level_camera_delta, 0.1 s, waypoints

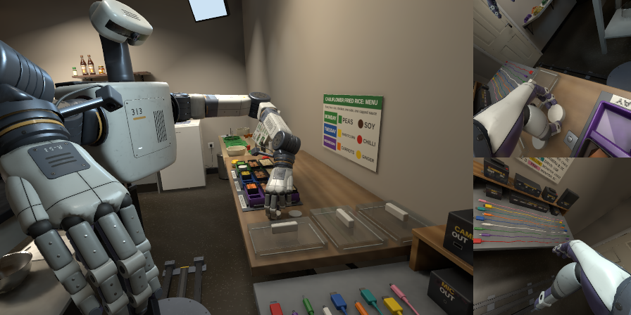R -141 170 214, 0 100 0, 83 0 -55, 96, tips 15 -12 123, 21 106 124, 4 106 125, -13 107 122, -28 104 102. L 94 378 698, 0 100 0, 39 0 92, 33, tips 15 -24 124, 24 -71 125, 7 -71 125, -10 -41 63, -20 -39 57. Base. Camera 400, -2 27 96, 100 7 0

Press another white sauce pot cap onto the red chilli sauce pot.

R500499500500499500500 L501458517500501500486t504460484i497521494m499521491r500500496l500499498 B500499500
